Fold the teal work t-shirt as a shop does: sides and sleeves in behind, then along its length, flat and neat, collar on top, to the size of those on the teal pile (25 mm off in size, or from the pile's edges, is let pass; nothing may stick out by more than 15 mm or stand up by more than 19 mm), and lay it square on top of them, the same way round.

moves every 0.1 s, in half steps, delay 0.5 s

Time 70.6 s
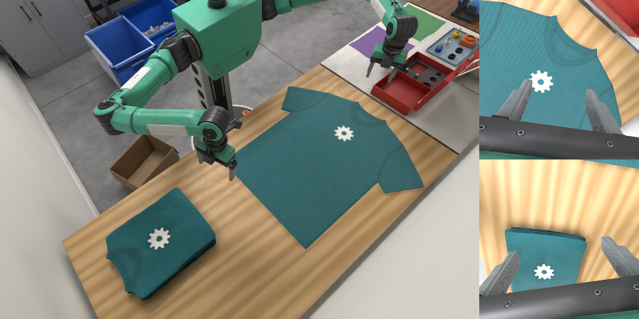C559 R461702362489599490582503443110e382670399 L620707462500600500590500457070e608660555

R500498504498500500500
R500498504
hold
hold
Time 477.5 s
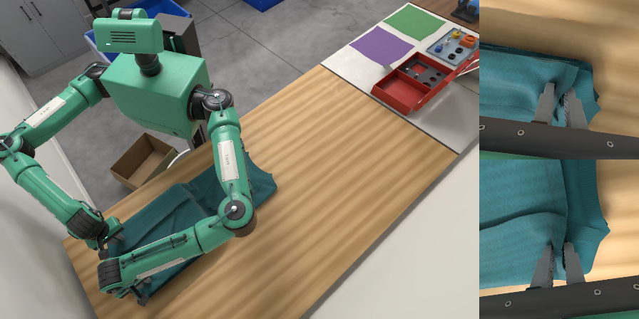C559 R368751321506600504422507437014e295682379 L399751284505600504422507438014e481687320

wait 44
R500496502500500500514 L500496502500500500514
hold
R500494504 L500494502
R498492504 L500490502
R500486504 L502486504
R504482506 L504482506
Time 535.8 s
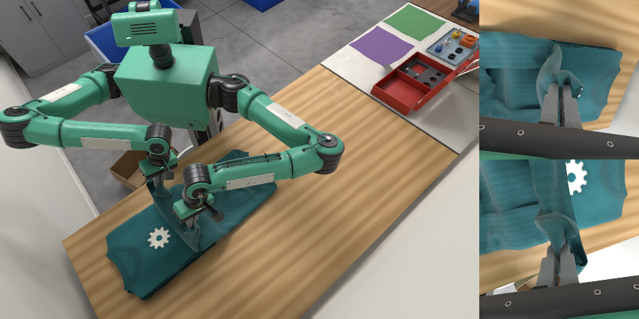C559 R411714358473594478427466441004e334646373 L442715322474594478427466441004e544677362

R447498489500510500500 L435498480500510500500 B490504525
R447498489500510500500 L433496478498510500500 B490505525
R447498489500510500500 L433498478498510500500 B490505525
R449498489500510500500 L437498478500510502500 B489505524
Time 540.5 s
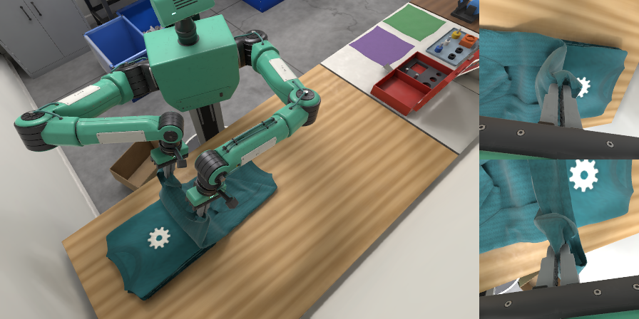C559 R420711366472593477427464441004e344651375 L453712330472593476428464441004e535675405

R544516541498500504500 L546516541498500504500
R542518538 L544518541498500504500
R540520536498500502500 L542520538498500504500
R538522536496500504500 L542522537498500502500e546516539
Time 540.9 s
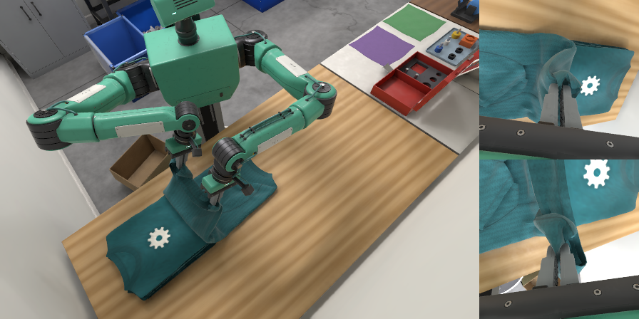C559 R430711374470592476428461442004e356647372 L463711339470592475428461442004e548675412

R536528534 L540526534498500502500e540516536
R534534534498500502500 L538532534498500504500e540524538
R532540532498500502500 L534540534
R532542530498500504500 L534542532498500502500
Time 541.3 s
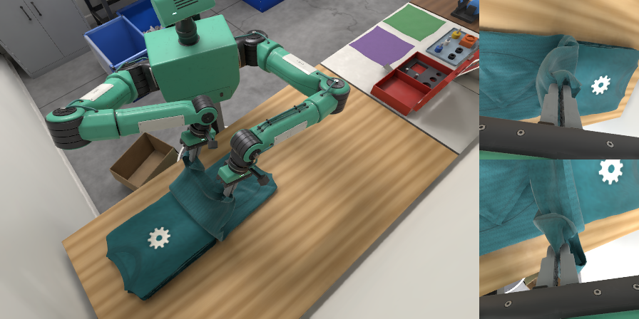C559 R440714382468591474429459443004e371646371 L473715347467591474430458443004e561680420

R530544528498500504500 L532544530498500504500
R528544528498500502500 L530544528498500504500
R525546525496500502500 L527546526496500504500
R523546523496500504500 L525546525496500504500
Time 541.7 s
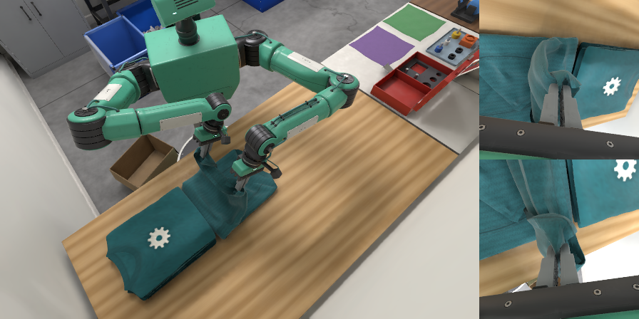C559 R448721390466590472430456444004e385647370 L482721355465589472431455444004e571684429

R521548521496500504500 L523548523496500504500
R519550521498500504500e554526507 L521550521498500504500e522524533
R515548517498500504500 L517546517498500504500
R513542515 L513540515498500504500
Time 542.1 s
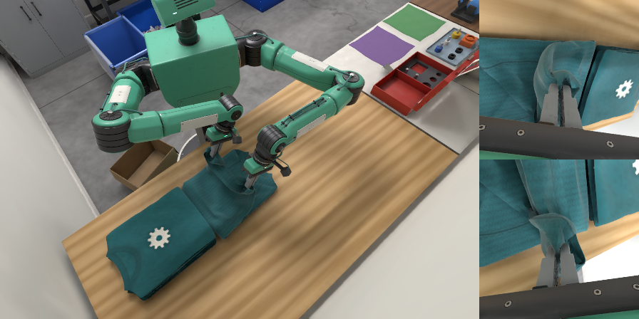C559 R456730396463588471432453444004e399651370 L489731361463588470432453444004e578690438

R509532511498500500500 L509532511498500502500
R504522508498500502500 L506522506
R500510504 L502510504498500500500
hold
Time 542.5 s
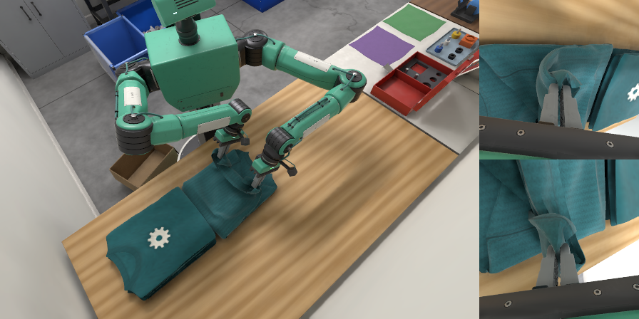C559 R461741400460586468433449446004e411657371 L495742366460586468433449446004e584697446

L498498502
hold
hold
hold
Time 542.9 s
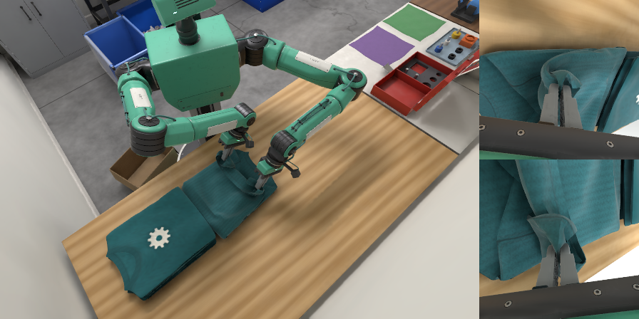C559 R463749402459585467434447447004e418661373 L497749368459585467434447446004e586700451

hold
hold
hold
hold
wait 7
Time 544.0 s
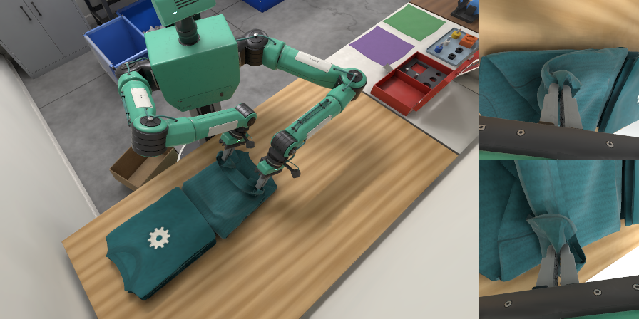C559 R463749402458585467434447447004e418662373 L498750368459585466434447447004e586701451

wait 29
R504498506 L502498506
R509498511500500498500 L507498510502500498500
R517500517500500496500 L513498515
R523500521502500496500 L517498517502500496500
R527500526502500496500 L523500521504500496500
R528502528502500496500 L527500524504500494500
R530504530504500494500 L527502526504500494500
R532506530504500494500 L525506523504500494500
R530514530504500494500 L525514523504500494500
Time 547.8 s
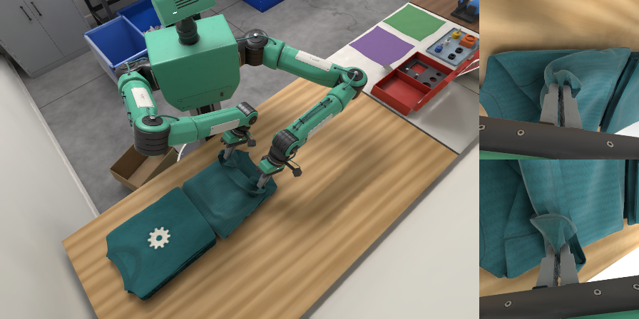C559 R466749404460585467434448446004e420662373 L499750370459585467434448446004e587700453

R526522528504500494500 L521522521504500494500
R515526519502500494500 L513528513
R506528508 L504530506502500498500e500502500
R498530502502500498500 L498530502e496504494
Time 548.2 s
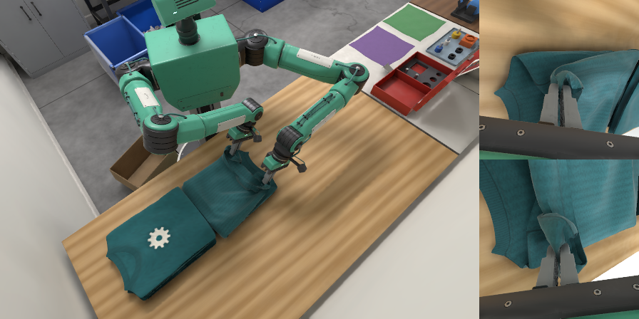C559 R472750410462587469432451445004e426664376 L505750375462588470432452445004e590699458

R496530500 L494530498
R496526498 L494526498
R496518500 L496518500
R498508502 L498508502
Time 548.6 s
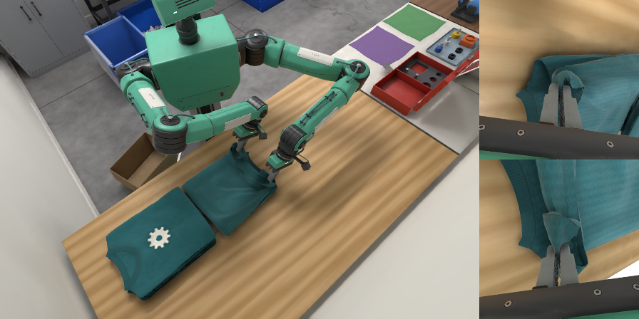C559 R478754415465589472430455444004e431668378 L510755378465590472431456443004e591700462

hold
hold
hold
hold
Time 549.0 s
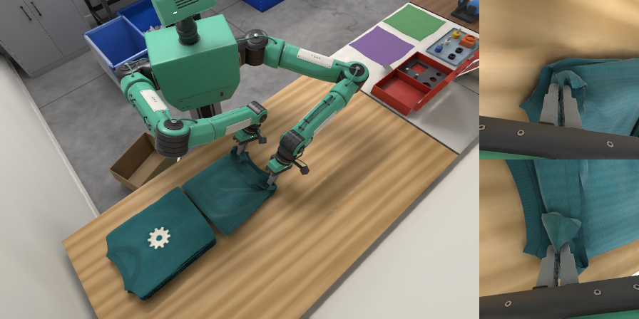C559 R478761415466590472430456444004e432672377 L510762378466590473431456443004e590702461

hold
R496500502
L496500500
R496502500 L496502500
L496504500
R496502500 L496502500
R496502500 L496502500
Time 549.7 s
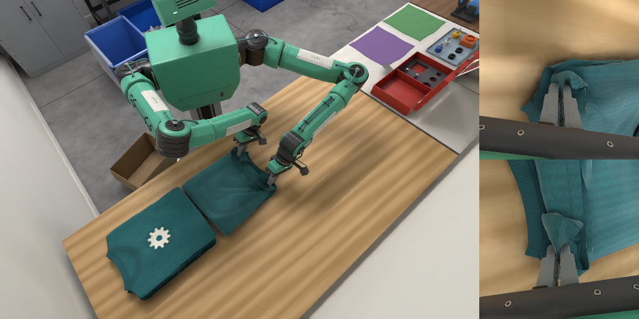C559 R478762415466590472430456444004e432673377 L510763378466590473431456443004e590702461

L496502500
L496502500
R498500500 L496502500
L496502500
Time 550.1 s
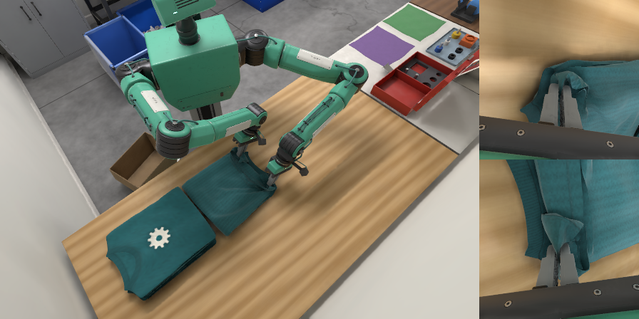C559 R478763415466590472430456444004e432673377 L509764378466590473430456443004e590703461

L496502500
R496502500
hold
hold
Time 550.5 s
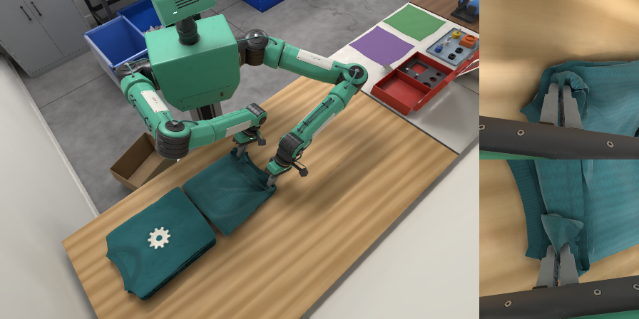C559 R478763415466590472430456444004e432673377 L509764378466590473431456443004e590703460

hold
hold
L496502500
R496502500
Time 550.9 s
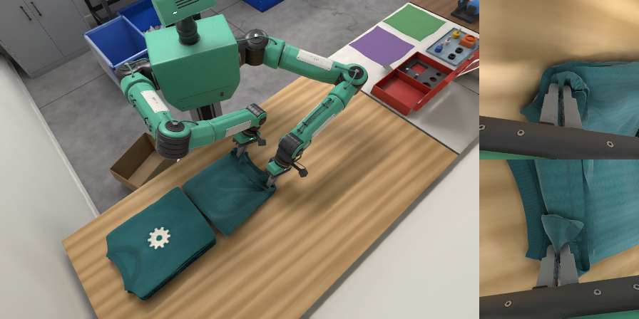C559 R478764415466590472430456444004e432674377 L509765378466590473431456443004e590703460

hold
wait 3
L496502500
R498502502 L498502500
R500502502 L500500502
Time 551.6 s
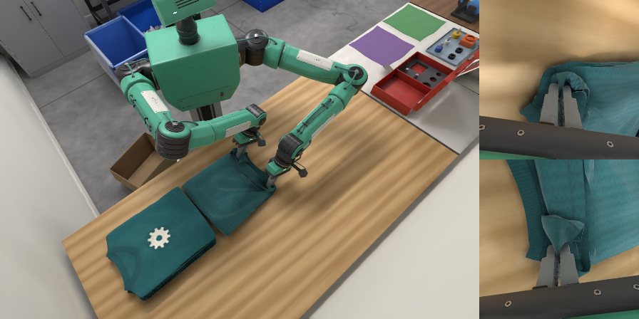C559 R477764414466590472430456444004e431674377 L509765378466590473431456443004e590704460

R504502504 L504500504
R508502506 L506502506
R510502507 L510504507
R512502507 L512504507
R512504509 L514504509
R512504509 L514506509
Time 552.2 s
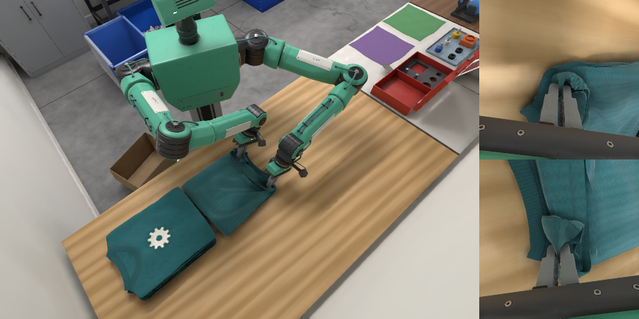C559 R478764415466590472430456444005e432674377 L509765378466590473430456443004e590704460

R514504509 L516506509
R514504509 L516506509
R514506509 L513506511
R512506509 L513506511
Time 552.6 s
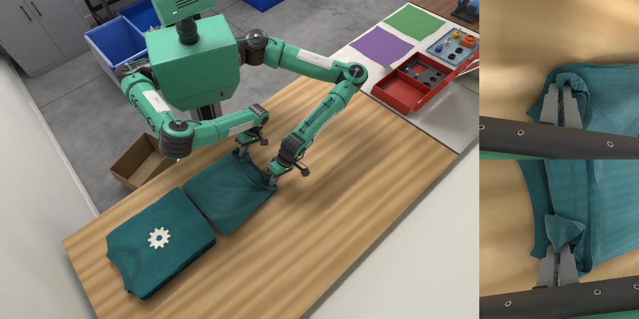C559 R480765416466590472430456444005e434675378 L511766379466590472431456443004e591704462

R514506509 L516506509
R514508509 L516508509
R514508509 L514508509
R512508509 L514508509
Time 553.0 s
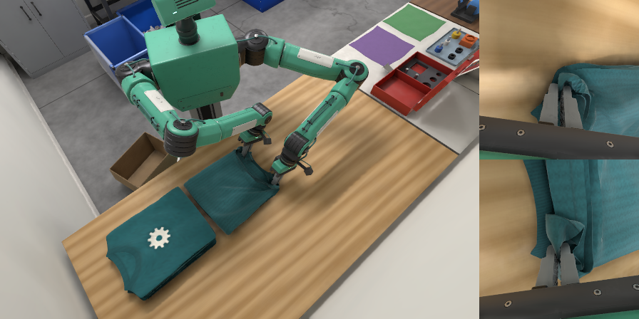C559 R483766418466590472430456444005e437676380 L514767380465590472431456443005e592704465

R510508509500498498500 L512510507
R508508506 L510510507
R506508504 L508510504
hold
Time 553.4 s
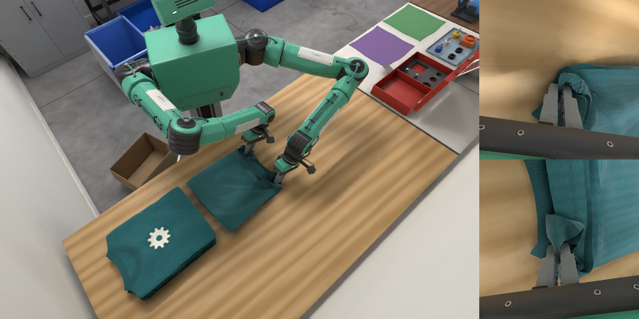C559 R486766419465590472430455444005e439677382 L517767382465590472431455444005e593704469

hold
hold
hold
hold
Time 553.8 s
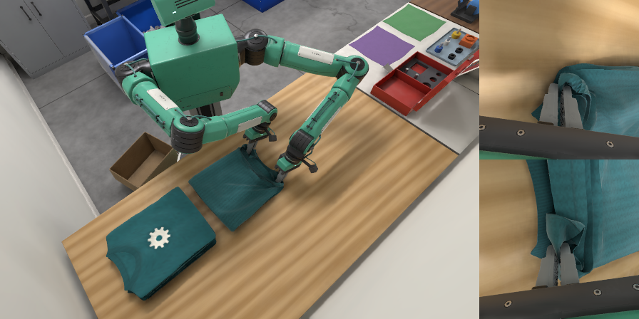C559 R488766420466589471431455444005e442678384 L519767383465589472431455444005e593703471

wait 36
R500508502 L504510504
R504508504 L506508506
R508506508 L509508511
R509506511 L513508513
R509506511 L513508513
R509506511 L511508513
R508506508 L509508511
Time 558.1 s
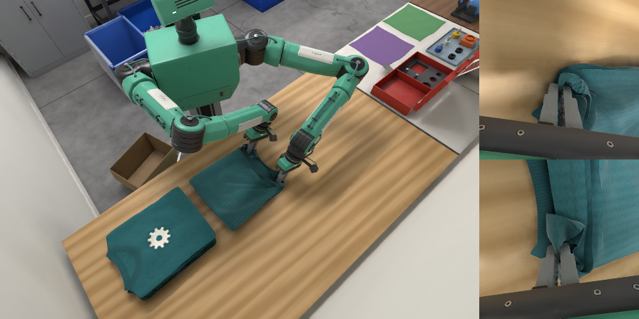C559 R489766421466589471431455443005e442678384 L520767383465589472431455444005e594703471

R506506506 L508508508
hold
hold
hold
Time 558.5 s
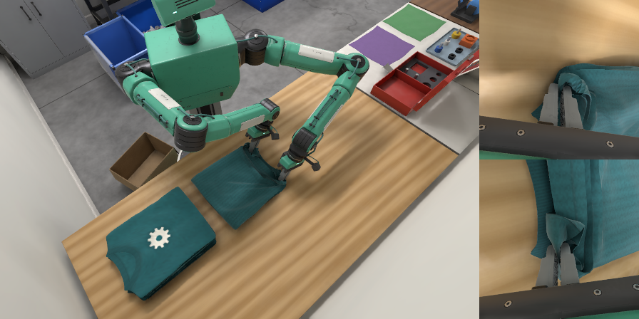C559 R491766422466589471431455443005e444678385 L522767385465589472431455443005e594703474

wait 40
R498494502 L500496502
R496482502502502498500 L500482502502500496500
R492466498 L496464500
R486452493 L490448495
R475442485 L479438487
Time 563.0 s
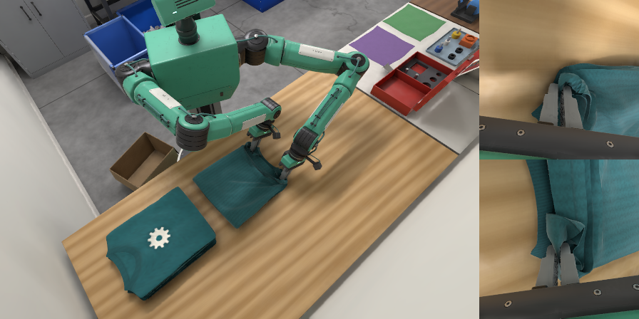C559 R492766423466590471431455443005e445678386 L523767386465589472431455444005e595703476

R465438474 L469434476
R458440465502500500500 L462436470502502498500
R456444465 L460440470e485476445
R458444467 L460442470
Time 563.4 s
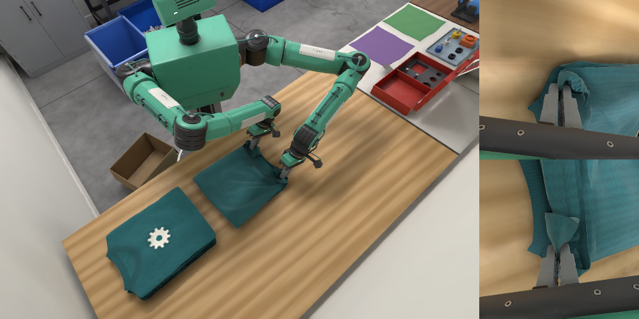C559 R492761423466590472430456444004e443676385 L523762386466590473430457443004e595701475

R458446467500502498500 L460444470500500498500
R458446467 L456444467
R454450465502500500500 L454446465
R454450463502500500500 L452448465500500498500
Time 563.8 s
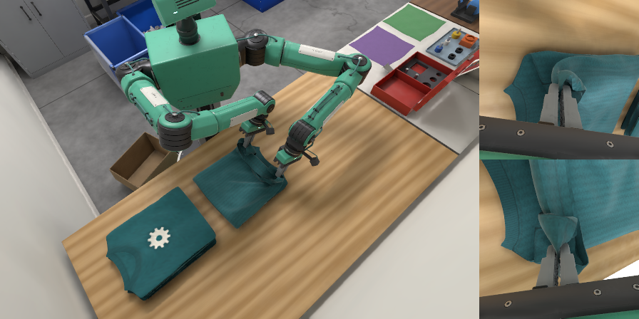C559 R484748417467590473430457443004e434668380 L517749380467591474429458443004e593698468

R454450463 L452448465502500498500
R454450463500500498500 L452450465
R452452465 L452450465500500498500e465470446
R450452463502500500500e430450502 L450450465e459468444
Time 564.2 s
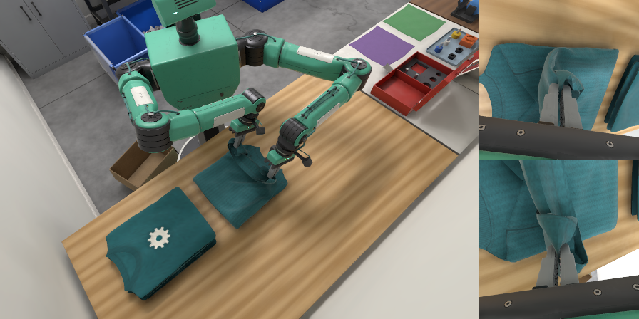C559 R476736409468591474429458443004e421660375 L508737373468591474429458443004e589693456

R450452463502500500500e427448508 L450450463500500498500e457470445
R452450463500500498500e426468504 L452450465
R452448463500500498500e424480500 L450446463500498498500
R450450463502502498500 L450450463
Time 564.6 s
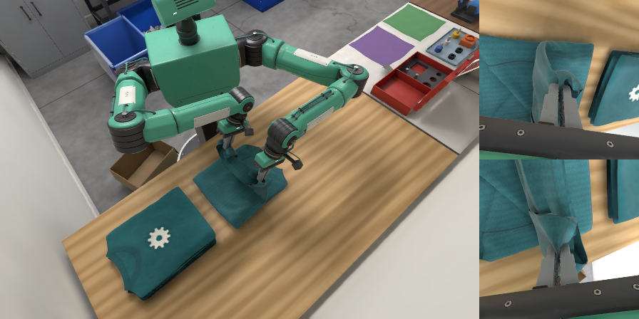C559 R466726401469592475429460443004e407654371 L498726365468592475429460443004e582688443

R448452463 L448452463502500498500
R448456461500500498500e427470518 L448454461
R448462461e429466522 L448460461500500498500
R448468461502500498500e431486514 L448468461500500498500
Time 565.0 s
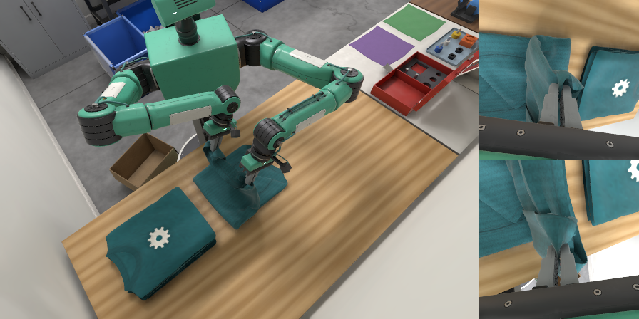C559 R456715393470592475428461442004e391645372 L488715356470592476428461442004e573681432

R448478461 L446476461500500498500
R446486457 L444484457502500498500
R446490457502500498500 L442486457502500498500
R450492461 L446488461500500498500
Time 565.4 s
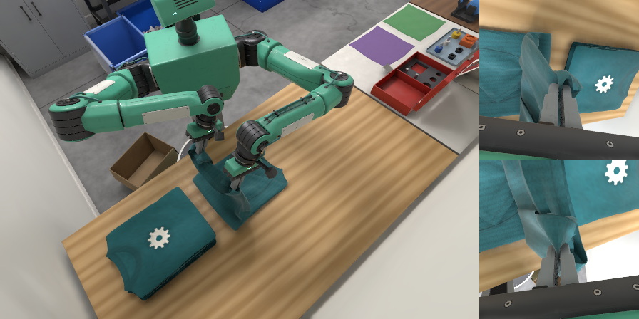C559 R445706384471593476428463442004e374640373 L477706347471593477428463441004e562675422

R456494467500500498500 L454490467500500498500e438486472
R467494478500500498500 L467494474500500498500
R479496485 L477496483
R490498493 L490498493
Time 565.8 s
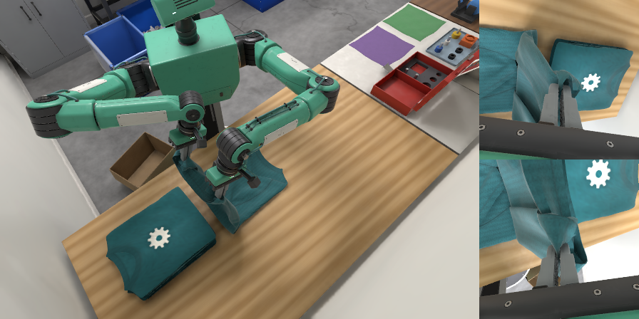C559 R433702374472593478427464441004e359639376 L465701338472594479427465441004e548670413

hold
hold
hold
hold
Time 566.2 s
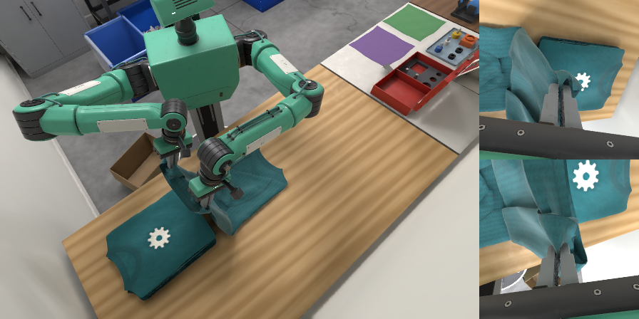C559 R424701368474594479427466441004e347643377 L456700331474594479427467441004e535668407

L500498502
hold
hold
R504498504 L504498504
